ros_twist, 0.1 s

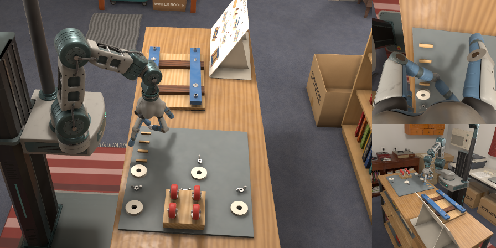R 376 -37 79, 0 0 -100, 76 -65 0, 13, tips 0 -16 127, 107 0 151, 0 17 127, -103 0 154. Base. Camera 529 -1372 1308, -1 75 -67, 100 4 2

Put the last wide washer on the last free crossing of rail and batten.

twist: {linear: {x: 0.081, y: 0.265, z: 0.014}, angular: {x: -0.02, y: 0.00, z: 0.68}}
gripper: {position: 0.000}
thumb: {thumb_x: 0.000, thumb_y: 0.000, thumb_z: 0.000}
index: {index_x: -0.010, index_y: 0.000, index_z: 0.007}
middle: {middle_x: 0.000, middle_y: 0.000, middle_z: 0.000}
ring: {ring_x: 0.028, ring_y: 0.000, ring_z: 0.019}
cmd_vel: {linear: {x: 0.000, y: 0.000}, angular: {z: 0.00}}
